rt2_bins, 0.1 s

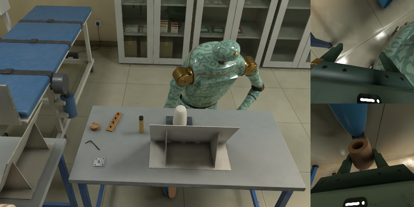R 443 -365 170, 45 -10 -89, 20 98 -1, 59. L 298 118 305, 22 -45 -86, -91 -42 -1, 110. Base. Camera 1560 -873 1868, -74 25 -62, 31 95 1

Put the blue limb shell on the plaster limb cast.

0 125 128 128 128 129 128 141 130 126 128 129 129 120 0 128 128 128
